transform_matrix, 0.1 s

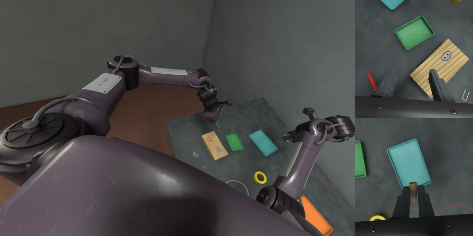R 584 -334 976, 19 9 -98, 62 -78 5, 12. L 519 -5 959, 3 -50 -87, -100 -5 0, 50. Base. Camera 119 33 1565, 45 24 -86, 47 -88 0
right matrix: 0.757 0.625 0.190 0.584 0.620 -0.779 0.093 -0.334 0.206 0.047 -0.977 0.976; gripper: 0.012
left matrix: 0.046 -0.999 0.025 0.519 -0.866 -0.052 -0.497 -0.005 0.498 0.001 -0.867 0.959; gripper: 0.050
base: 0.000 0.000 0.000

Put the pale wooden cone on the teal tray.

right matrix: 0.757 0.625 0.192 0.583 0.619 -0.780 0.095 -0.334 0.209 0.047 -0.977 0.977; gripper: 0.000
left matrix: 0.045 -0.999 0.027 0.518 -0.867 -0.053 -0.495 -0.004 0.496 -0.001 -0.868 0.959
base: 0.004 0.002 0.023
